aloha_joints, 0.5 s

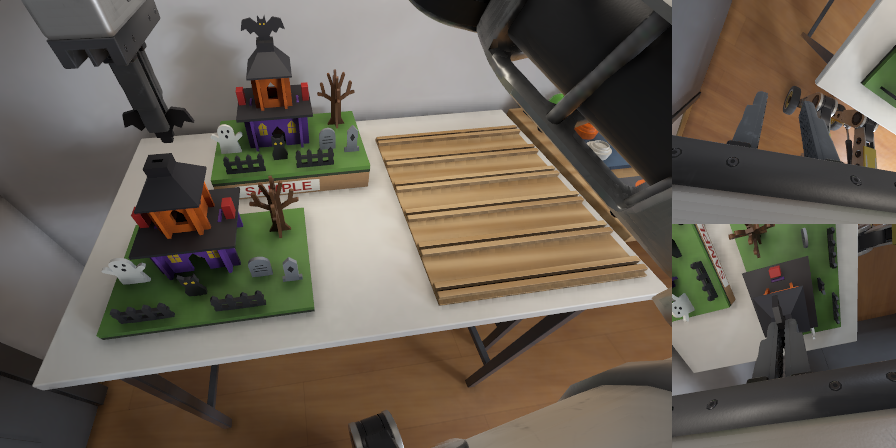R joints 107 -4 -85 62 -76 101 -12, 454 73 260, -1 0 -100, -99 16 1, 5. L joints 109 90 -98 118 95 -99 -142, 329 402 167, 0 0 -100, 17 -98 0, 34. Torso joints 350. Base. Head -17 50. Camera 114 -22 438, 61 -19 -77, -29 -96 0
[1.898, 1.569, -1.712, 2.057, 1.663, -1.733, -2.471, 0.31, 1.865, -0.070, -1.487, 1.085, -1.331, 1.761, -0.217, 0.04, 0.350, 0.000, 0.000, 0.000, -0.296, 0.874]

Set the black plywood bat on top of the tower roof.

[1.897, 1.569, -1.712, 2.056, 1.664, -1.732, -2.472, 0.31, 1.834, -0.169, -1.514, 0.950, -1.364, 1.724, -0.268, 0.00, 0.350, 0.000, 0.000, 0.000, -0.296, 0.873]
